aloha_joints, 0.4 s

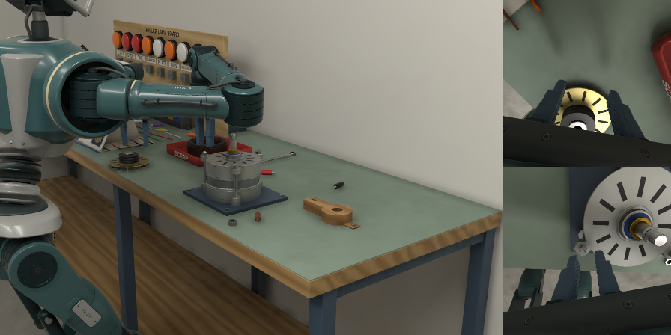R joints 86 41 -77 119 92 -101 -119, 378 -136 993, 0 -1 -100, 28 -96 1, 22. L joints 86 67 -94 121 84 -83 -80, 380 271 905, 1 0 -100, 71 -71 1, 56. Torso joints 383. Base. Camera -467 -1500 1412, 56 77 -29, 81 -59 0
[1.496, 1.163, -1.642, 2.119, 1.465, -1.456, -1.393, 0.51, 1.500, 0.720, -1.341, 2.081, 1.609, -1.762, -2.068, 0.20, 0.383, 0.000, 0.000, 0.000]

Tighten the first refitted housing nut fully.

[1.495, 1.163, -1.643, 2.118, 1.465, -1.455, -1.393, 0.51, 1.450, 0.707, -1.369, 2.077, 1.545, -1.728, -2.411, 0.00, 0.383, 0.000, 0.000, 0.000]
